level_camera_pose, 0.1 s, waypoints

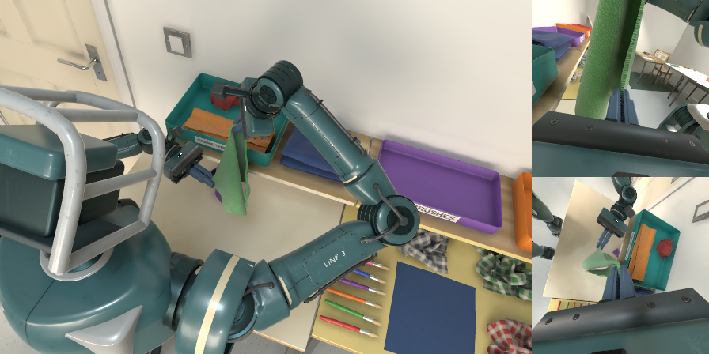R -18 591 583, -33 87 37, -17 -44 88, 3. L -88 812 591, 84 13 -53, -54 0 -84, 3. Base. Camera 1167, 5 80 60, 100 -7 0
R496648396467587537483456588003 L478703398584513447446500416003 B500500500

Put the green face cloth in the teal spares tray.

R496647396467587537483456588006 L476702399584517448447501415002
